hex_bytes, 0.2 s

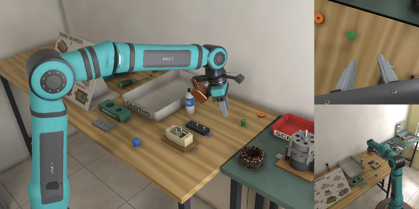R 200 677 1032, 23 97 -7, -30 0 -96, 42. Camera 762, -5 52 85, 100 9 0

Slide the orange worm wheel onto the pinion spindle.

99069D8DA8478C771A9D6
